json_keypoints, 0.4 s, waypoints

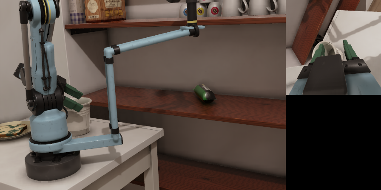R 237 -94 70, 19 -78 -60, -91 8 -40, 63. Camera -1015 -71 380, 95 -20 -24, -21 -97 -6
{"arm": {"points": [213.9, -0.2, 141.6, 275.3, -96.8, 86.5, 199.4, -90.3, 53.3]}}

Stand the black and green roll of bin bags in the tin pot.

{"arm": {"points": [237.1, -152.7, 166.1, 276.3, -261.6, 113.9, 219.8, -226.4, 64.2]}}
